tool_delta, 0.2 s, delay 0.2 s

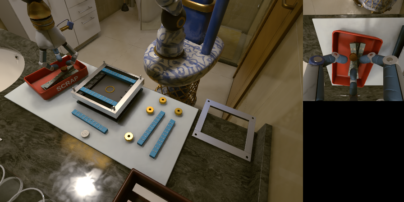R -320 416 514, -1 100 -1, 53 0 -85, 32, tips 0 -24 132, 21 12 133, -21 12 132. Camera 481, 3 77 64, 100 -4 0

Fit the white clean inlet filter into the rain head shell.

R495566478500501503499t500501500i499501500m501500500
